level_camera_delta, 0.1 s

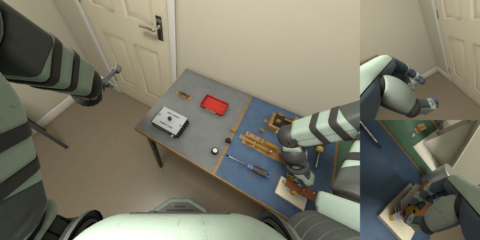R 449 661 139, 1 100 1, 85 0 -53, 15, tips 12 25 104, 20 51 106, 5 54 106, -8 37 46. L -263 416 417, 19 83 53, 81 18 -56, 18, tips 13 -18 105, 13 -61 106, 6 -37 62, -9 -34 55. Base. Head 0 58. Camera 746, 0 85 53, 100 0 0

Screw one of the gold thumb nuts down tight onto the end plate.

R499500500500447500505t500496500i500504500m500503500r500500500 L500500500500500500501t500500500i500499500m500500500r500500500 B500500500 E499499
